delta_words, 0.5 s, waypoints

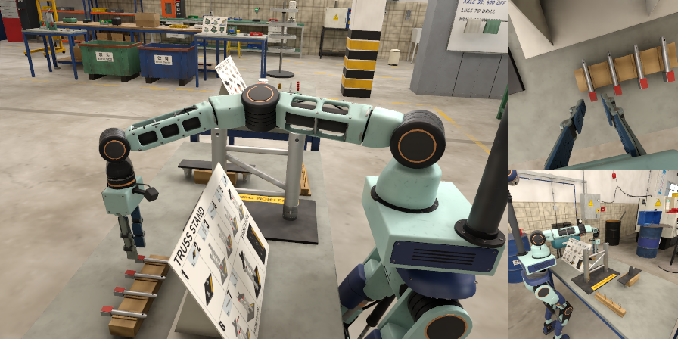R -287 593 777, 7 100 0, -12 1 -99, 38. Base. Camera 671, 2 42 91, 100 -4 0

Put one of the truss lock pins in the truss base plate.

R right 2 down 21 tipaway 0 close 6 B500500500
